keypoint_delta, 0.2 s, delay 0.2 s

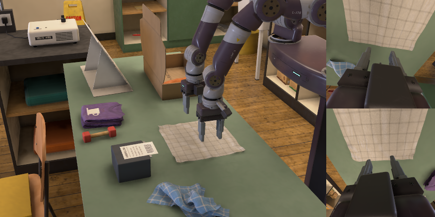R 113 726 1382, 0 100 1, -91 0 -41, 54. L 158 728 1178, 0 100 -1, 97 1 25, 55. Base. Camera 815, 0 47 89, 100 1 0

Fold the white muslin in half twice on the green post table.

R488498496507501496494501504 L500500500 B500500500
